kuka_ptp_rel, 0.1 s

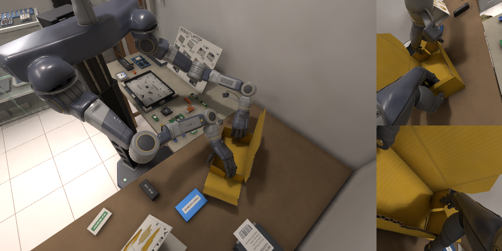R joints -7 65 -90 55 21 -88 69, 582 -12 52, 4 -46 -89, 99 -9 9, 96, tips 14 -14 122, 23 107 123, 1 111 123, -12 103 122, -28 102 103. L joints 35 52 -52 52 75 -81 -78, 569 206 44, 1 -1 -100, -20 98 -1, 6, tips 15 -41 120, 20 -62 124, 4 -63 123, -13 -64 121, -28 -64 109. Torso joints 602. Base. Camera 648 -389 805, -32 53 -78, 87 50 -2

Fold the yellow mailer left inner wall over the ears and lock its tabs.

R: PTP_REL {A1 0.88, A2 0.69, A3 0.45, A4 2.48, A5 0.14, A6 -1.95, A7 -0.35}
L: PTP_REL {A1 0.08, A2 -0.04, A3 -0.02, A4 0.16, A5 -0.03, A6 -0.03, A7 0.07}
L: GRIP(0.3)
